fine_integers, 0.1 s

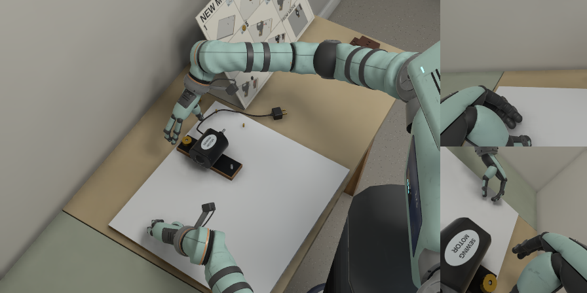R 572 -306 91, 0 0 -100, 64 77 0, 81, tips 13 -10 103, 19 87 105, 5 87 105. L 586 -68 33, 6 -62 -78, -100 -8 -2, 20, tips 12 -23 104, 17 -55 105, 3 -56 105. Base. Camera 393 618 1336, 6 -58 -82, -99 -10 0
57213,-30607,9125,-10702,-29533,-9,8060,1266,-1035,10328,1910,8677,10508,548,8698,10516,58571,-6772,3263,19091,-17807,6883,1958,1227,-2319,10424,1738,-5498,10525,346,-5576,10515,0,0,0

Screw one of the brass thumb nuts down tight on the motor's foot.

57384,-30626,8968,-10694,-29510,2,8060,1271,-961,10308,1958,8896,10361,537,8936,10510,58614,-6709,1981,19140,-17704,6661,2898,1231,-2311,10425,1735,-5518,10530,-59,-7385,11017,-2,2,3
